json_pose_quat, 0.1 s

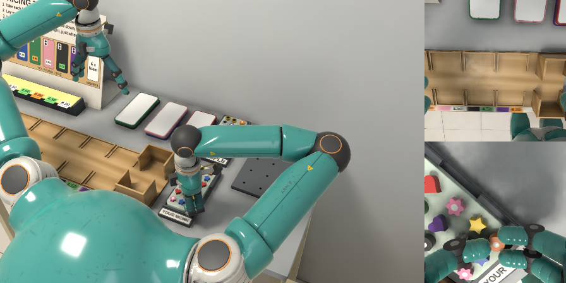R 324 -44 28, 4 3 -100, -69 -73 -5, 5, tips 0 -12 129, 12 10 130, -12 10 130. L 427 266 245, 0 0 -100, 0 -100 0, 126, tips 0 75 145, 12 -74 147, -12 -74 147. Base. Camera -287 -416 928, 65 33 -69, 45 -89 0
{"right": {"position": [0.324, -0.044, 0.028], "rotation": [0.022, -0.929, 0.369, -0.012], "gripper": 0.005, "thumb": [0.000, -0.012, 0.129], "index": [0.012, 0.010, 0.130], "middle": [-0.012, 0.010, 0.130]}, "left": {"position": [0.427, 0.266, 0.245], "rotation": [0.000, 1.000, 0.001, 0.000], "gripper": 0.126, "thumb": [0.000, 0.075, 0.145], "index": [0.012, -0.074, 0.147], "middle": [-0.012, -0.074, 0.147]}, "base": [0.000, 0.000, 0.000]}

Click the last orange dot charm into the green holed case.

{"right": {"position": [0.324, -0.043, 0.028], "rotation": [0.023, -0.929, 0.369, -0.012], "gripper": 0.000, "thumb": [0.000, -0.010, 0.128], "index": [0.012, 0.007, 0.129], "middle": [-0.012, 0.007, 0.129]}, "base": [0.000, 0.000, 0.001]}
